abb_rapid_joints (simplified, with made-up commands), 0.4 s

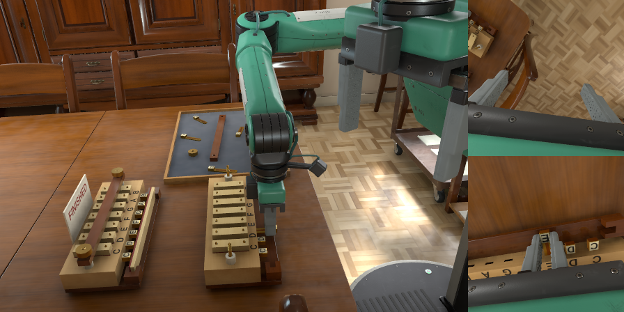R joints 91 7 -104 91 -90 76 -87, 532 78 44, 1 0 -100, 15 99 0, 13. L joints 125 66 -93 104 112 -114 61, 484 400 388, 0 0 -100, -33 94 0, 110. Torso joints 541. Base. Camera 685 733 576, -12 -87 -48, -98 17 -6
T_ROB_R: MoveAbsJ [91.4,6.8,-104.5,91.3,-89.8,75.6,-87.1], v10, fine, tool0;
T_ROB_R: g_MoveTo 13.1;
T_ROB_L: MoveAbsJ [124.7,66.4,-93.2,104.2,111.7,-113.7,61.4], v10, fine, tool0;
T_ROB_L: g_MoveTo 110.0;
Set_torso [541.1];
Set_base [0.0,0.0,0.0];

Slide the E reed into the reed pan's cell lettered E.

T_ROB_R: MoveAbsJ [91.1,6.8,-104.3,88.7,-89.5,75.7,-89.6], v50, fine, tool0;
T_ROB_R: g_MoveTo 0.0;
Set_base [0.1,-0.1,0.0];
